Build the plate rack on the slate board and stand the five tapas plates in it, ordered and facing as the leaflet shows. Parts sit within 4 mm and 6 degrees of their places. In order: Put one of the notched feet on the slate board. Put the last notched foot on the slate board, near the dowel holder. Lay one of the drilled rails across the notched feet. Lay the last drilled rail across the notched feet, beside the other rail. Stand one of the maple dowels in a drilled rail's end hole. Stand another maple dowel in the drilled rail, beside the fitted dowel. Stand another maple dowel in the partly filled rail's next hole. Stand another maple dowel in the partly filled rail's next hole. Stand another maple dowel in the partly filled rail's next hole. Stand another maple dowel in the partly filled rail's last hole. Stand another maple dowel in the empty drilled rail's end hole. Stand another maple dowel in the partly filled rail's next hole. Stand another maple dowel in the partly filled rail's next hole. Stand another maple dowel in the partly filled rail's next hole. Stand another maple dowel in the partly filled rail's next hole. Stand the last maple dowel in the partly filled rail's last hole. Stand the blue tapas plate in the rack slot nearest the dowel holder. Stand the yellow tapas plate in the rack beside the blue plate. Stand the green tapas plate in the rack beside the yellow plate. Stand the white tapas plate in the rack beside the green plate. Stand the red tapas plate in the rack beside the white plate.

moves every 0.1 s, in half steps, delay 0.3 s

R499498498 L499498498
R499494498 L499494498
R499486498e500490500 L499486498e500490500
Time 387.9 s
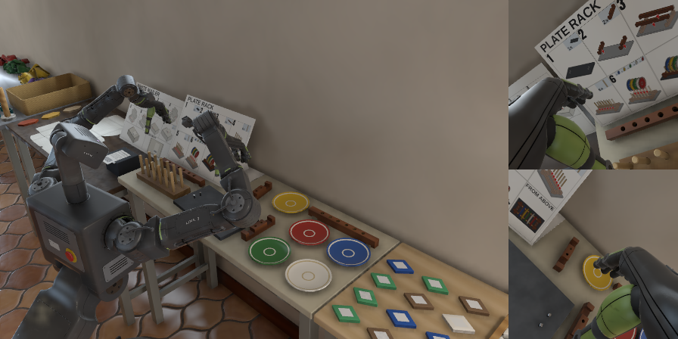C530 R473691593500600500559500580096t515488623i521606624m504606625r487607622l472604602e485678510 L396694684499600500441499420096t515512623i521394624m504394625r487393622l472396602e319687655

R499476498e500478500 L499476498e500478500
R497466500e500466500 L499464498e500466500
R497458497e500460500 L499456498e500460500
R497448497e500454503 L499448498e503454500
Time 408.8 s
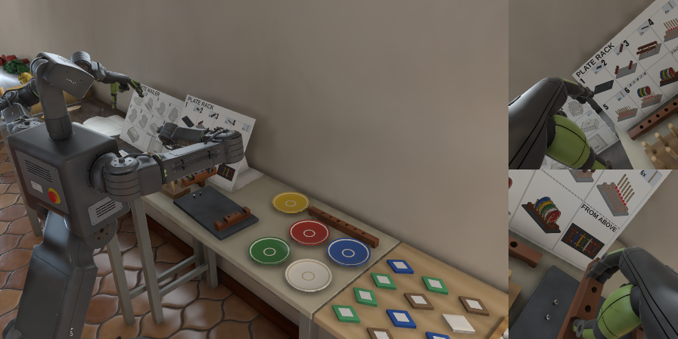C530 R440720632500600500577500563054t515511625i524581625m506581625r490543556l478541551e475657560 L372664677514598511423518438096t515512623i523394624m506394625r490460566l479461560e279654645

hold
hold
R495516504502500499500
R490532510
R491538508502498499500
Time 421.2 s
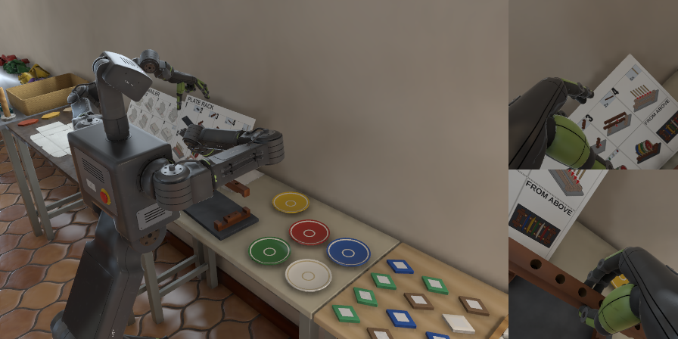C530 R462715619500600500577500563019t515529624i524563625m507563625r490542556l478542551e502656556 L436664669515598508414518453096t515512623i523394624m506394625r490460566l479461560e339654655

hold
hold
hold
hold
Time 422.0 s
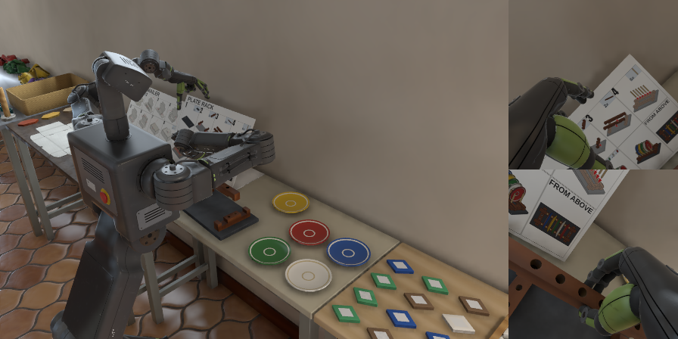C530 R456720621500600500578500563019t516529624i524563625m507563625r490542556l478542551e498659561 L436664669515598508414518453096t515512623i523394624m506394625r490460566l479461560e339654655

hold
R509512492500500503500
R520526486498500507500
R527536483496500508500
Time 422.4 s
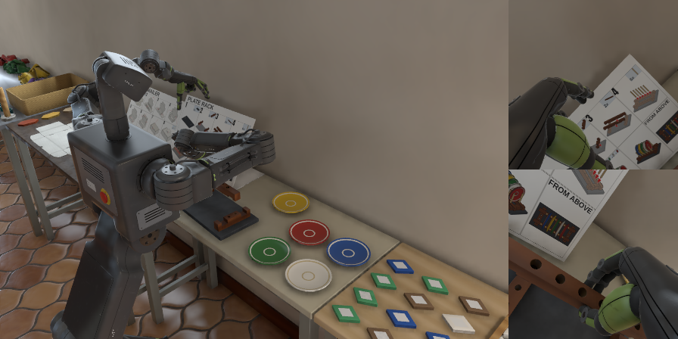C530 R456720621500600500578500563019t516529624i524563625m507563625r490542556l478542551e498659560 L436664669515598508414518453096t515512623i523394624m506394625r490460566l479461560e339654655

R530538480495500509500
R526534484498500510500
R518524488498500507500
R509518492
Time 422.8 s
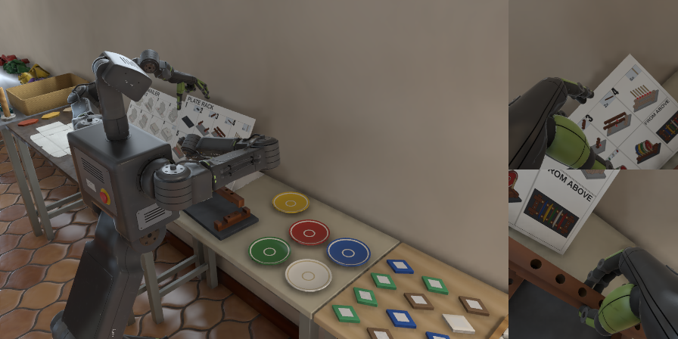C530 R460727619495600498578505563019t516529624i524563625m507563625r490542556l478542551e501662557 L436664669515598508414518453096t515512623i523394624m506394625r490460566l479461560e339654655

R502512496
R500506500
R504502502
R507500502
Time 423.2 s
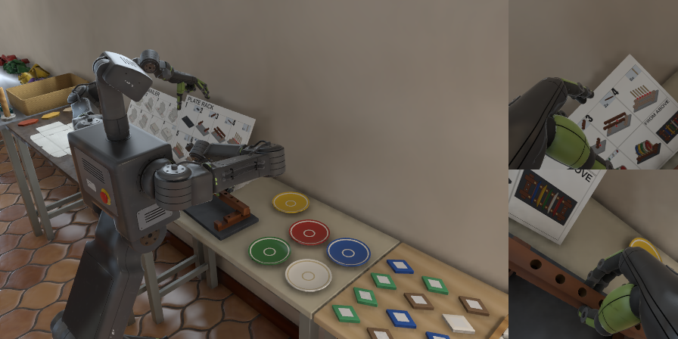C530 R464732617491600496577509563019t515529624i524563625m507563625r490542556l478542551e505665553 L436664669515598508414518453096t515512623i523394624m506394625r490460566l479461560e339654655

R507498502
R507498502
R506498501503500500500
R499500496508500494500
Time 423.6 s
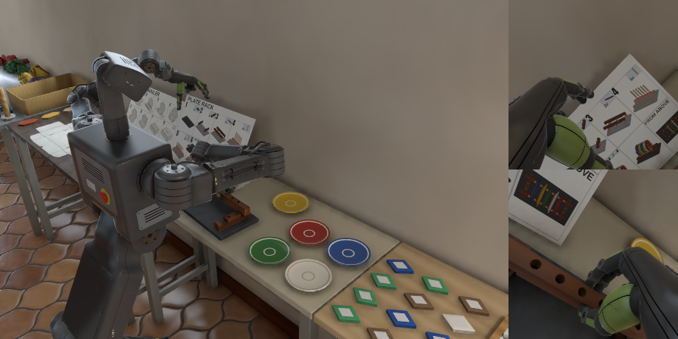C530 R464733618491600496577509563019t516529624i524563625m506563625r490542556l478542551e505666553 L436664669515598508414518453096t515512623i523394624m506394625r490460566l479461560e339654655

R494502492513502487500
R491502492511500488500
R492504491505500493500
R499502496
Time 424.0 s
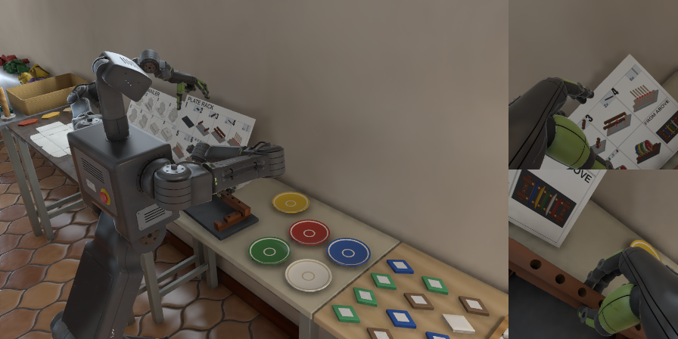C530 R465734618494600500578505563019t516528624i524563625m506563625r490542556l478542551e505666552 L436664669515598509414518453096t515512623i523394624m506394625r490460566l479461560e339654655

R502502499
R500504500
R497504497
R497504497
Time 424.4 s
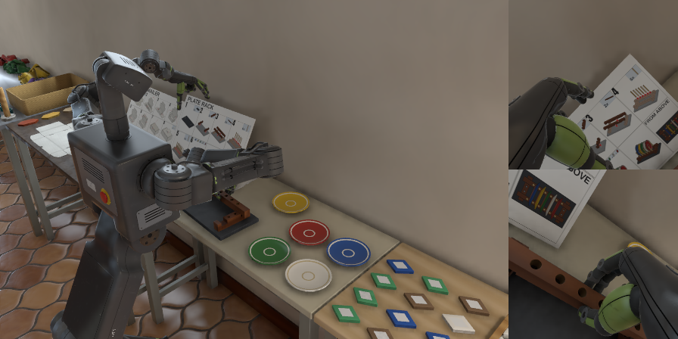C530 R464735618499600503578499563019t516529624i524563625m506563625r490542556l478542551e504667554 L436664669515598508414518453096t515512623i523394624m506394625r490460566l479461560e339654655

R499504498
hold
R500498497
hold
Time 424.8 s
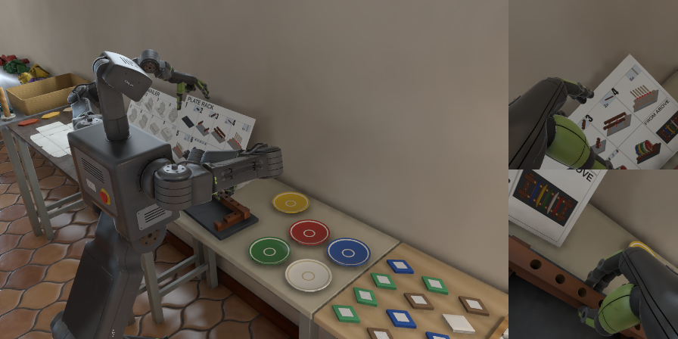C530 R464736618499600503578499563019t516529624i524563625m506563625r490542556l478542551e503668554 L436664669515598508414518453096t515512623i523394624m506394625r490460566l479461560e339654655

L500498497
hold
R499498498
R496498501
R494498502t501513497i500496499m499494498
R494498502
R496500501
R497500503
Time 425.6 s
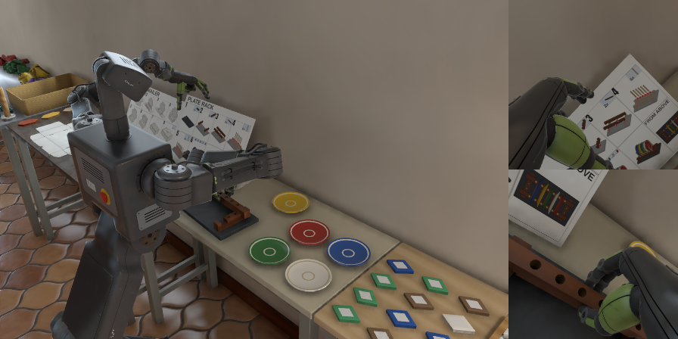C530 R463737618499600503578499563019t516529624i524563625m506563625r490542556l478542551e503668554 L436664669515598508414518453096t515512623i523394624m506394625r490460566l479461560e339654655

R497500503
R497498503
R497500500
R497500497
